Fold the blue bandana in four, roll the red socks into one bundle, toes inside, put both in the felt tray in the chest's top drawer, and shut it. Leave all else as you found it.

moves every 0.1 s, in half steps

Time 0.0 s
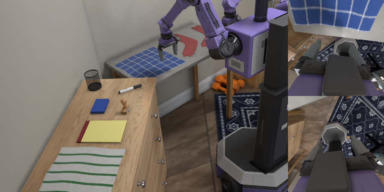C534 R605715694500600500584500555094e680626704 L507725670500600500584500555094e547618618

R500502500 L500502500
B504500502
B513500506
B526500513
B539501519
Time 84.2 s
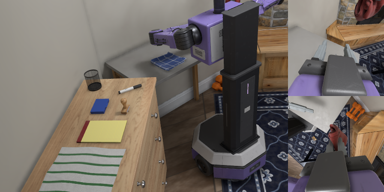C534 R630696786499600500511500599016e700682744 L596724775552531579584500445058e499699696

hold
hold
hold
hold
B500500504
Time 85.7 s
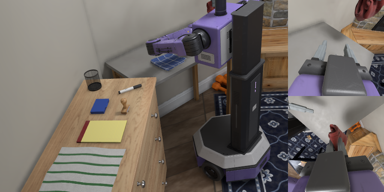C534 R597696786500600500485500599016e676681764 L567724767529531590595500469058e494699666

B491500575
L502502500 B490500579
R505494493 B489500583
B488499589
R487482462 B488499592
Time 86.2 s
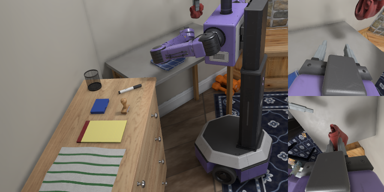C534 R561697779499600499456501590016e644676778 L539724750500532595600501500058e496700627

R492488467 B489499591
B490499591
R513502508498498500500 L508502509 B490499592
B490499591
R511502506 B489499590
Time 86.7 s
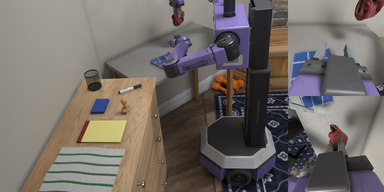C534 R531697757500600499432500573015e606676782 L517724724473532591596500529058e513700592

B490499588
B490499586
B490499583
B490499579
B490500575
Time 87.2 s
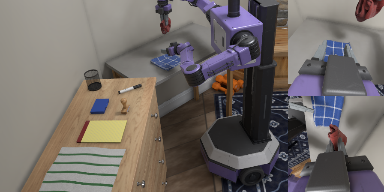C534 R506697729500600499412500548015e571675775 L503724693446532577582501557058e537699566

B489500572
R506492464 L503500467 B492500566
B494500561
R518484475 L517496481 B495500554
B495500546
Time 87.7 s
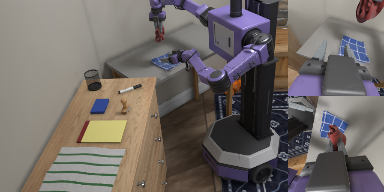C534 R496695699499600501404499528015e546671762 L501723664430530564568500574058e565701547

B495500537
B496500530
R496502503 B497500524
L509500492 B499501517
L517496493500502502500 B499501509
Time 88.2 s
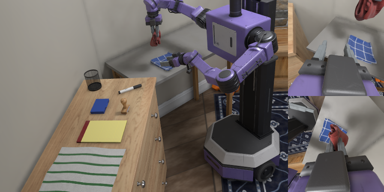C534 R491697690500600500402500519015e536672754 L499724656424531558561500580058e577701543

R514492498 B499501506
R503500504498500500500 B499501514
B500501530
R505496493 L503504493 B501501547
B500501560
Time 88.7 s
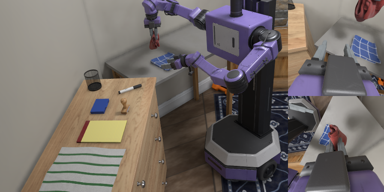C534 R488697678500600499401500510015e528672748 L499724645420532550553501585058e585700540

R509494490 B500501569
R506496497500498500500 L506504497500500500500 B500501576
B500501578
B499501576
B498501570
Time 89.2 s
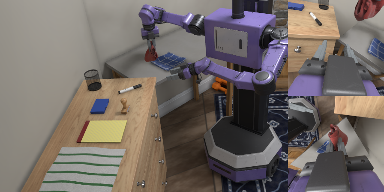C534 R484697641500600500401500483015e505671720 L504724612409532527529500596058e614700534

B498501562
B499501552
L503504504 B500501539
R504498501 B500501523
R505498503
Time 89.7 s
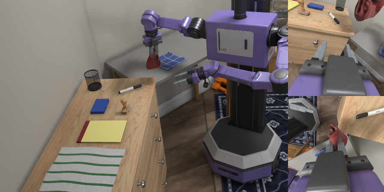C534 R487697622500600500405500470015e495671700 L511724596406531514515500599058e633700535

R505496507 L503502506
R505496507
L504504501
hold
hold
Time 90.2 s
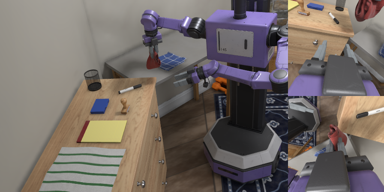C534 R487697623500600500405500470015e495672701 L511724597406531514515501599058e633700535

hold
hold
L504500501 B500500500
R506498501 L501508492
L490522479
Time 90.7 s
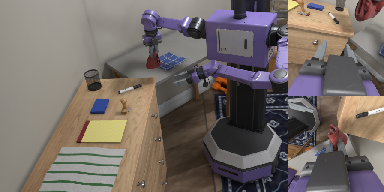C534 R487697623500600500405500470015e495672701 L510724597406531515516501599058e633700535

L477544457e463514522
L461566436e465538530
L450580421e464554539
L447590414502502500500e459562547
L450592419e452552551
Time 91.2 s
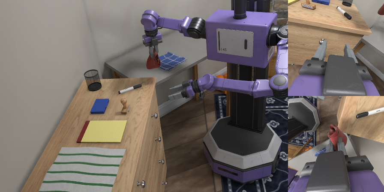C534 R487697623500600500405500470015e495672701 L502736585406532515516501599058e634710538

L458590430e446542552
L469584450e442532550
L485576472e447528547
L496558490e450518541
Le453506532
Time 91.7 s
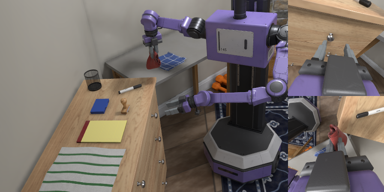C534 R487697624500600500405500470015e495672701 L495753574406532515516500599058e633720545

hold
hold
L507506505
hold
L503506506
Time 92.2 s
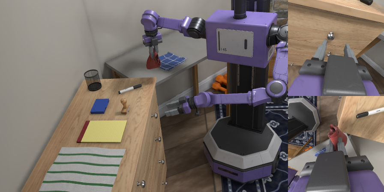C534 R487697624500600500405500470015e495672701 L495753574406532515516500599058e633722546

L490508504
L478514504502502500500
L466518504e413474539
L460522505e406472546
L461524507e403468551
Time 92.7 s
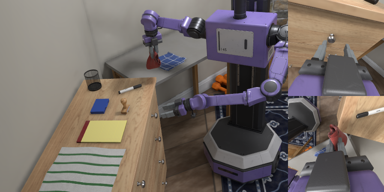C534 R487697624500600500405500470015e495672701 L488756574406531516517500599058e628722549

L461524511502502498500e399456551
L463524510504502497500e396446554
L465524510
L471524511
L478524514
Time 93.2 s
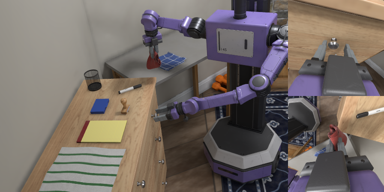C534 R487697623500600500405500470015e495672701 L479760573407532517517499598058e617717555

L494516515
hold
hold
R506496501 L522508521503502495460
L522510523503502495460
